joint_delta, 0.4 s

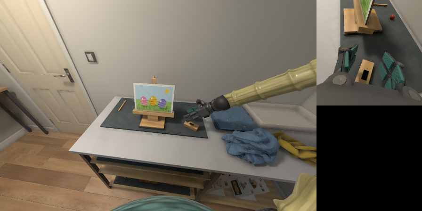R joints 158 46 -6 125 26 -16 78, 643 -323 907, 42 57 -70, 75 -66 -8, 69. Torso joints 547. Base. Camera 136 -17 1410, 79 -14 -60, -17 -98 0

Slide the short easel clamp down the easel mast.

R485405478530516578530500 B500500500
